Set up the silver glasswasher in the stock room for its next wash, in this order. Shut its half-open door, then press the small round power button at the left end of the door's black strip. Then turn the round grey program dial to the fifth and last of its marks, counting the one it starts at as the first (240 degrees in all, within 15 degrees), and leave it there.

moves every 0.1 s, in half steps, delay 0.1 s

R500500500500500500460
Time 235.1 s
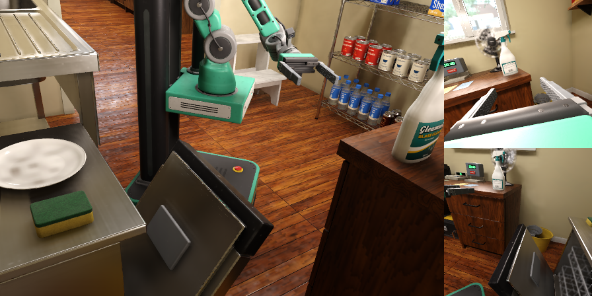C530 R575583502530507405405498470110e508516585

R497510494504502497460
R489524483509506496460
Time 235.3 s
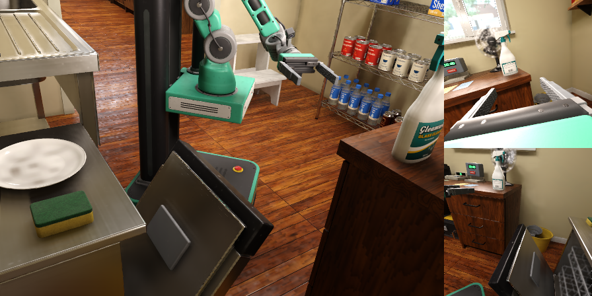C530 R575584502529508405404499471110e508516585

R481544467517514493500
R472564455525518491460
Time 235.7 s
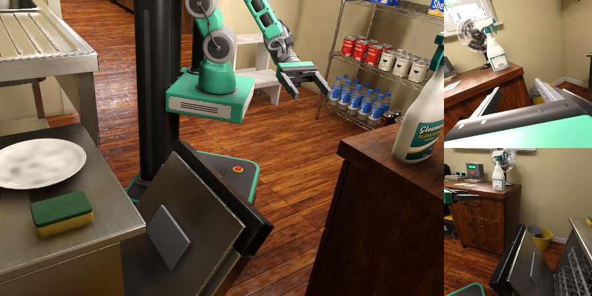C530 R570595493519521404402509482078e512517584

R467578448530522487460
R466576450530522487460
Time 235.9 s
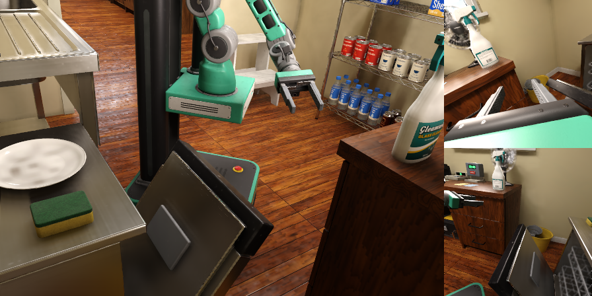C530 R566603488513530405401515491060e515517582

R468578451532522488460
R468578451532522488460
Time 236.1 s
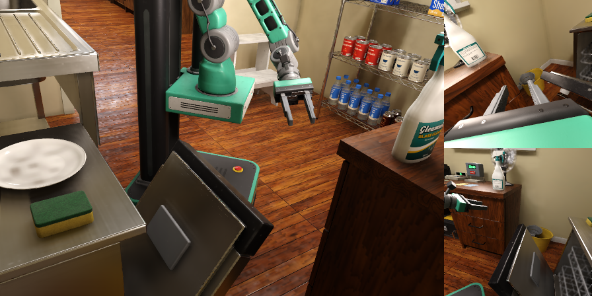C530 R563611482507539408402520501042e518517580

R468578451532522488460
R468578451532522488467
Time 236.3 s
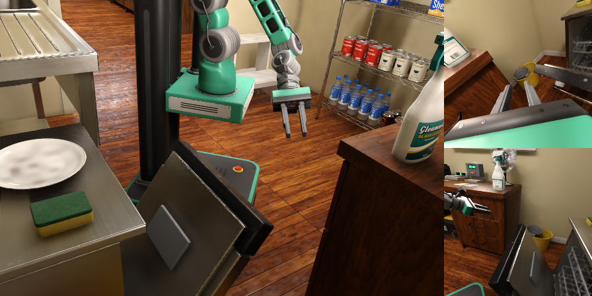C530 R560619477502548413403523511024e520518576

R468578451532522488500
R469576452530520487500
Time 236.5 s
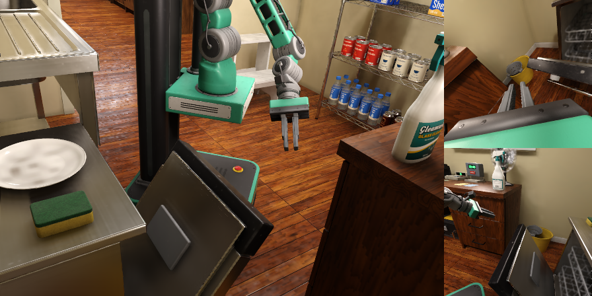C530 R556627472497558418406526521006e523519571

R469578452530522487500
R468576453530522487500
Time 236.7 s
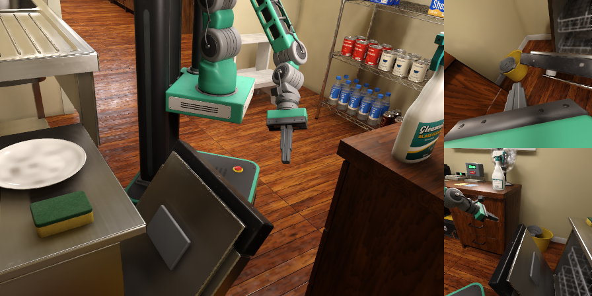C530 R553635467494566425409527531000e525521566

R469578452530522487500
R471576452530522487500
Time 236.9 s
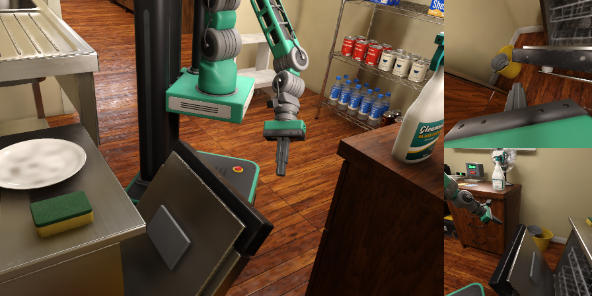C530 R550643462491574433413528541000e527524559

R472574455530520487500
R473570458530520487500
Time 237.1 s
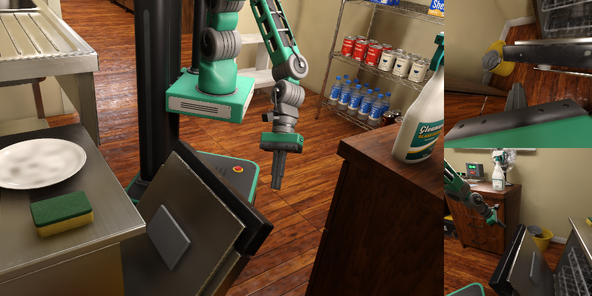C530 R547651457490581442418526551000e528527551

R475560462525518488500
R481548472518514492500
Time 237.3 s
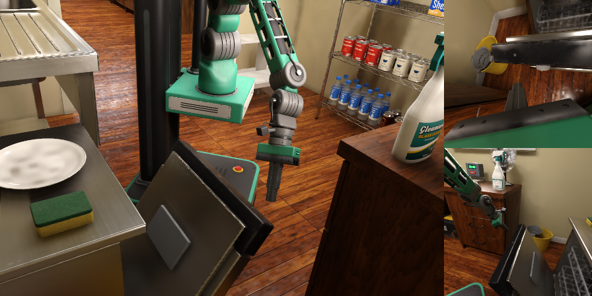C530 R545658453490586451423524559000e528531544

R487528482512508495500
R495512493
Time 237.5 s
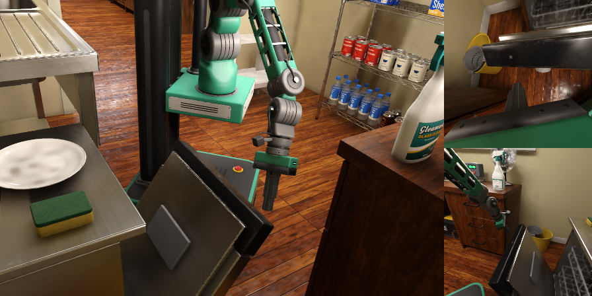C530 R543661451490589455425523563000e527534541

R499502497501500498500
hold
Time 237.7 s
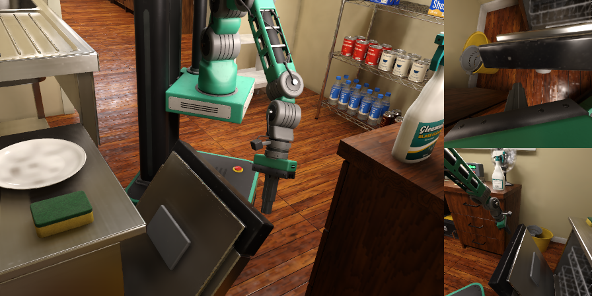C530 R543662451490589456426523563000e527534540

hold
R480506487
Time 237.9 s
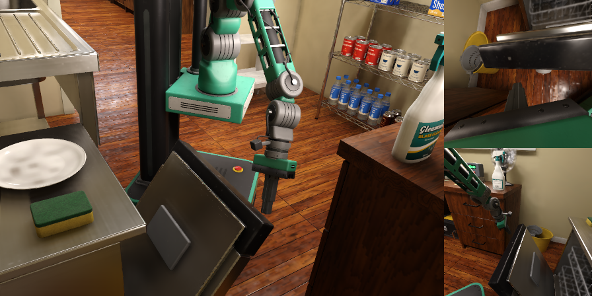C530 R543662451490589456426523563000e527534540

R457512474
R450498471493504505500
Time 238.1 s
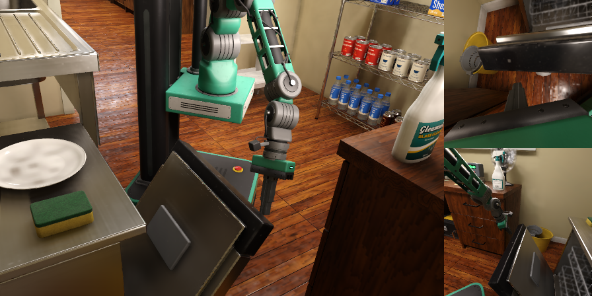C530 R539663448490589456426523563000e525535538

R457474474485508508500
R456458472481510510500
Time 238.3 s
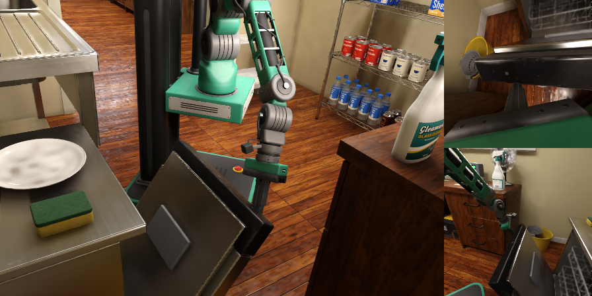C530 R535661446487587452426524563000e525535539

R444450465480512512500
R430440457480512512500
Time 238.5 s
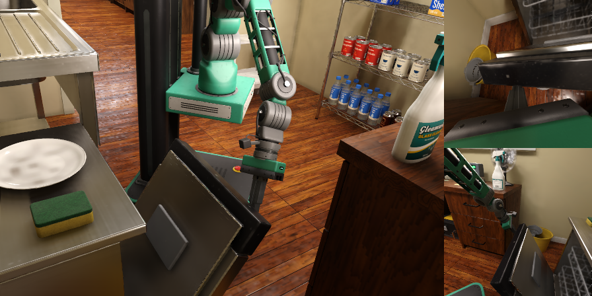C530 R530657442482583447428526564000e525534540

R419432452477514513500
R409432446477514513500
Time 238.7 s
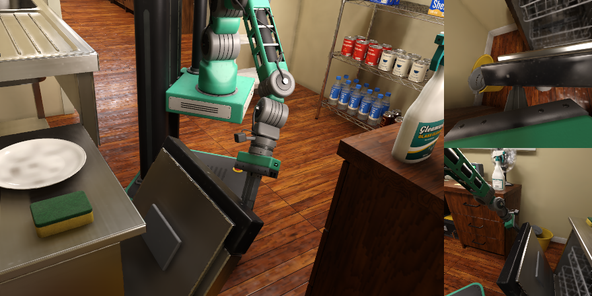C530 R523651438477578442430527565000e523533540

R409434446477514513500
R407438445478514515500
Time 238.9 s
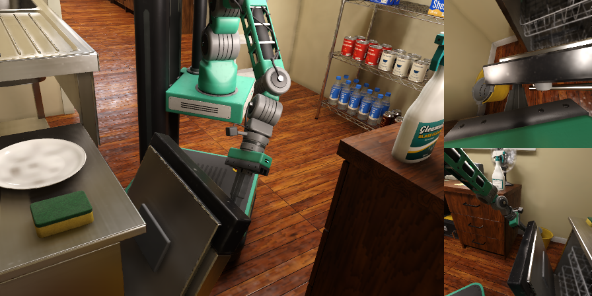C530 R514645432472573438431530566000e521533539

R408442443476514514500
R406446442476514514500
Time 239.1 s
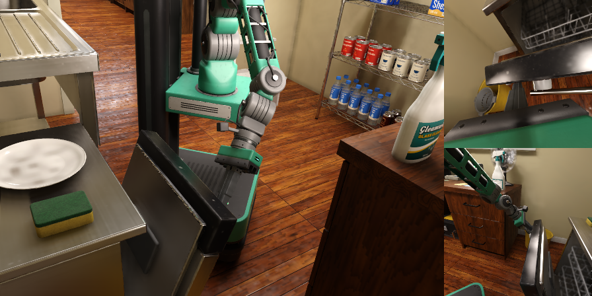C530 R505640427465567434433531567000e520533538

R406452442476512514500
R404456441476512514500
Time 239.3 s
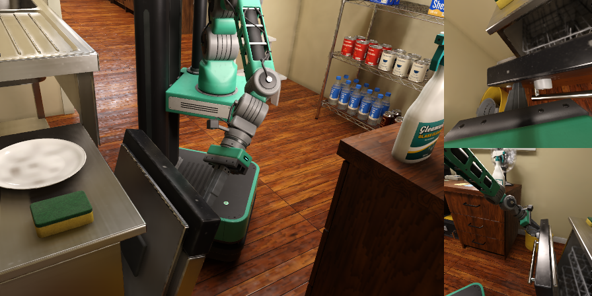C530 R496636421460560431434533567000e518535536

R404462441476514514500
R411468447477514513500
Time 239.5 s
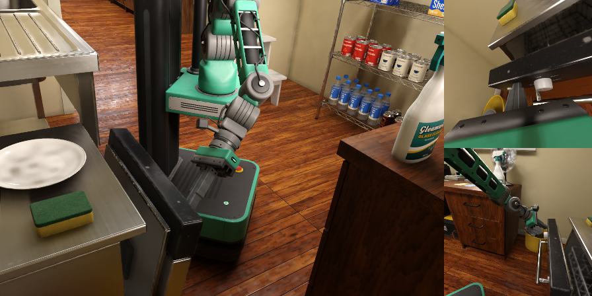C530 R487633415454553428435536568000e516538532

R421472453477512513500
R431478460479512514500
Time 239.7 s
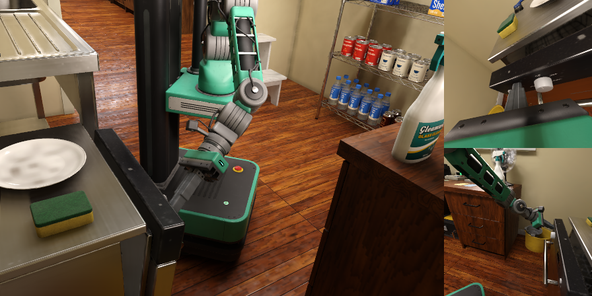C530 R479631410450546427437538567000e514542529

R441482466479512514500
R454486472480512512500
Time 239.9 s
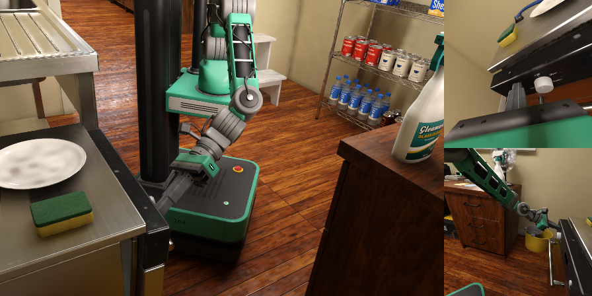C530 R473630407445539426438540567000e514546525

R462488477483510511500
R473496483489506508500
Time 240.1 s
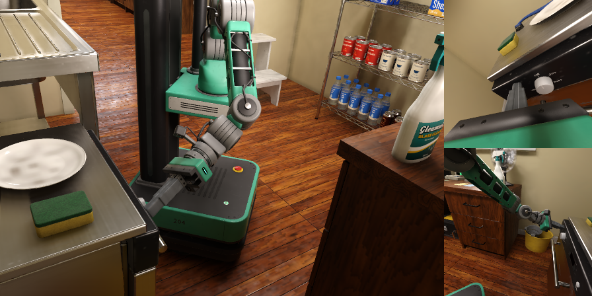C530 R469628404441532426439542567000e514550523

R477500488
R484496491
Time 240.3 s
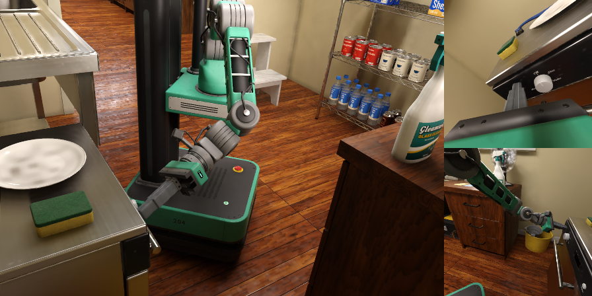C530 R466628403439529426439543567000e513552521

R489500494
hold
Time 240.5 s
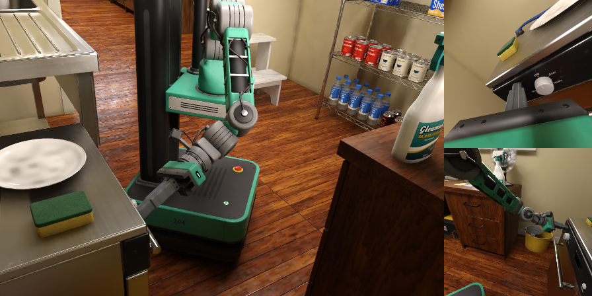C530 R466628403440529426439543567000e513552521

R494500494
hold
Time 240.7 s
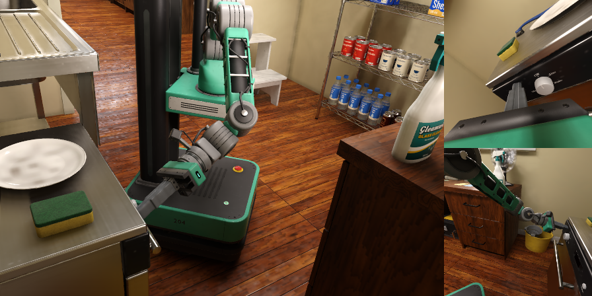C530 R466628403440529426439543567000e513552521

hold
R509504496497500501500
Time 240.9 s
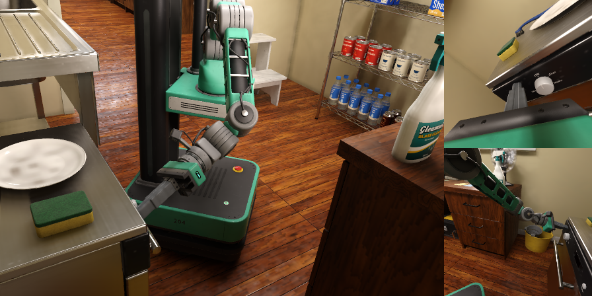C530 R466628403439529426439542567000e513552521

R524508497495500504500
R543520487493500510500
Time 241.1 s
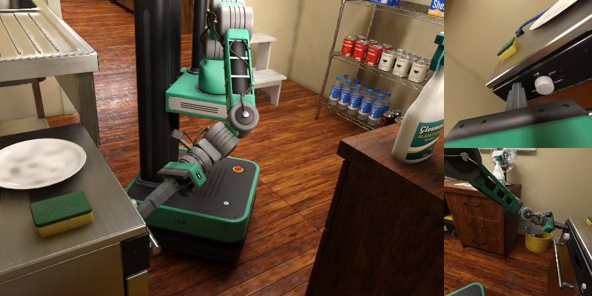C530 R468629402439527426439543566000e514554521

R548530478488502514500
R542536468486502517500
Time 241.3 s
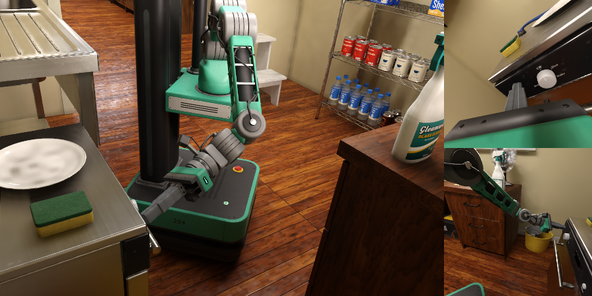C530 R472632400437522425437542565000e518561518

R527532467487502516500
R511524467490502510500
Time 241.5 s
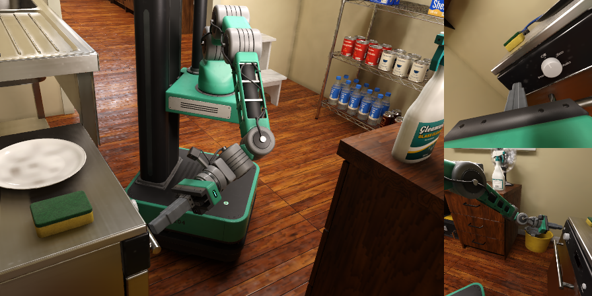C530 R475635397435515425435542564000e521571515

R499516472493500508500
R490506481
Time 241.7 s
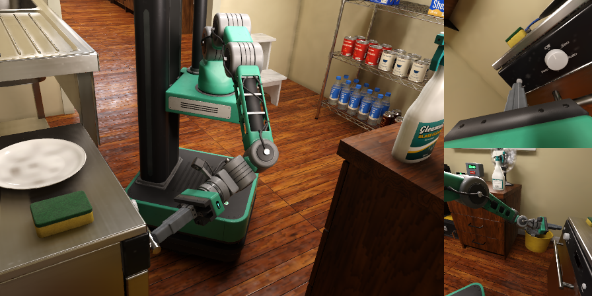C530 R476637394435511425435542563000e522578513

R484502487
R485498490
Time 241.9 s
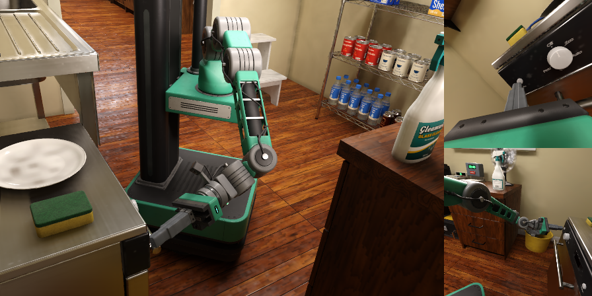C530 R474637392435511425434541563000e521580513

R488500493
hold
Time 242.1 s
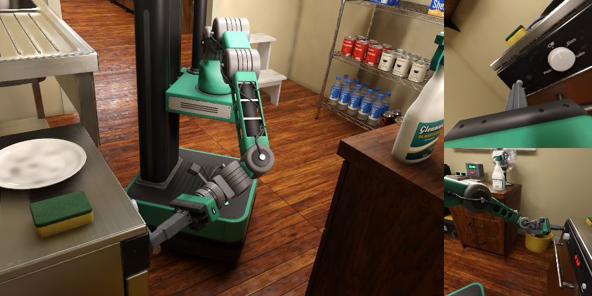C530 R473637392435511425434541563000e520580513

hold
hold
R506498506500502500540
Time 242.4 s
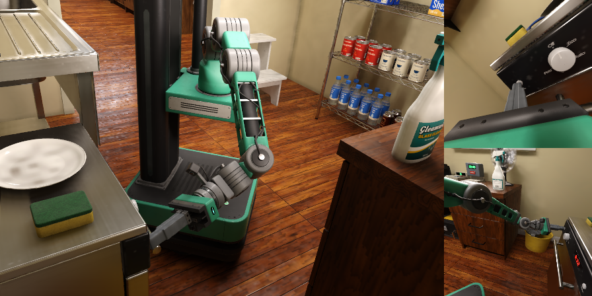C530 R473637392435510425434541563000e520580513

R515498519503504504540
R521496537503506506540e521496511
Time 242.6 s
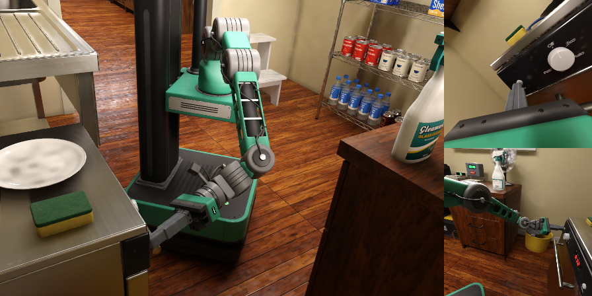C530 R474637393434510426435540564000e521580513

R522496551504508509540e522496519
R511496559506510510540
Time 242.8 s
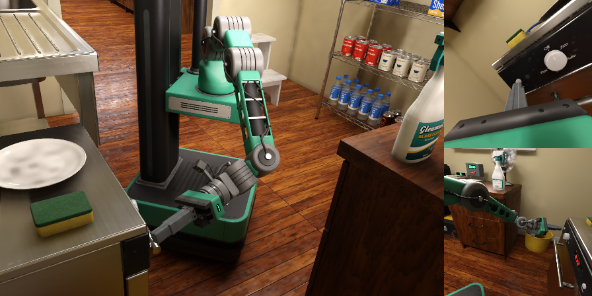C530 R476637398432509427435537566005e523579515

R499494561506510510540
R485494560506510510540
